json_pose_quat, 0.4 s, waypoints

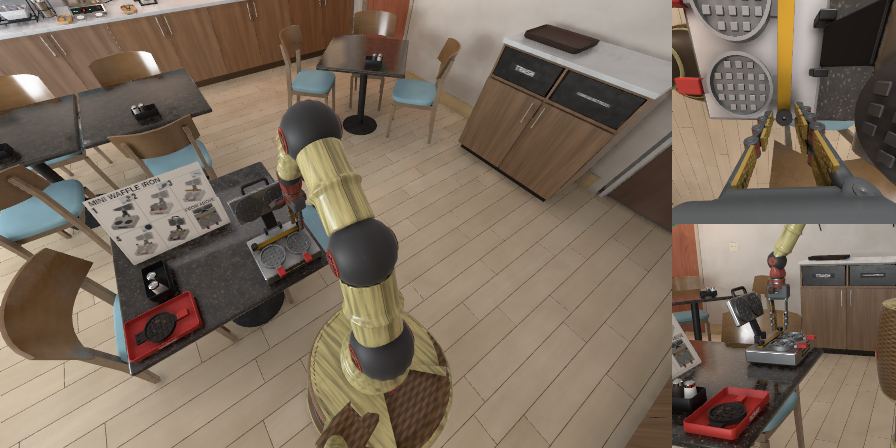R 590 -204 866, 1 0 -100, 99 -15 1, 35. Camera 30 136 1732, 41 -42 -81, -71 -70 0
{"arm": {"position": [0.590, -0.204, 0.866], "rotation": [0.002, 0.757, 0.653, 0.003], "gripper": 0.035}}

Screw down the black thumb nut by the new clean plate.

{"arm": {"position": [0.589, -0.204, 0.866], "rotation": [0.002, 0.424, 0.905, 0.004]}}
